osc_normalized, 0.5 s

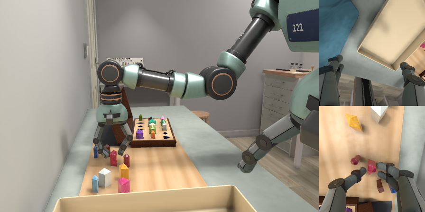R 577 -233 53, 0 0 -100, 100 -2 0, 25, tips 0 -22 145, 12 21 147, -12 21 146. L 364 282 189, 0 -26 -97, 50 -84 23, 126, tips 0 75 145, 12 -74 147, -12 -74 147. Base. Camera 566 505 348, -17 -96 -21, -99 17 0

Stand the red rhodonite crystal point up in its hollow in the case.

[-0.003, -0.001, -0.041, -0.001, 0.005, -0.001, 0.69, 0.000, 0.028, -0.001, 0.000, -0.033, -0.002, 0.000, -0.027, -0.001, 0.000, 0.000, 0.000, 0.000, 0.000, 0.000, -1.00, 0.000, 0.000, 0.000, 0.000, 0.000, 0.000, 0.000, 0.000, 0.000, 0.000, 0.000, 0.000]
